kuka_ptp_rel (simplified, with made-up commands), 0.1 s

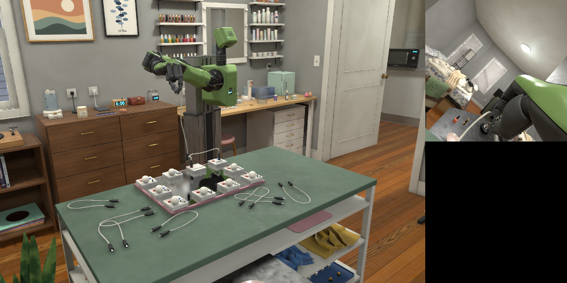R joints -22 110 25 44 107, 456 -801 1244, 57 -30 -76, 76 -14 63, 1, tips 13 36 124, 16 58 125, 7 45 66, -10 42 58. Torso joints 636. Base. Camera 1313 -1675 1415, -60 75 -29, 78 62 -2

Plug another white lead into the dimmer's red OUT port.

PTP_REL {A1 0.17, A2 -0.11, A3 -0.27, A4 0.33, A5 -0.10}
GRIP(0.0)
SET_base({forward 0.3, left 0.0, turn_left 0.06})
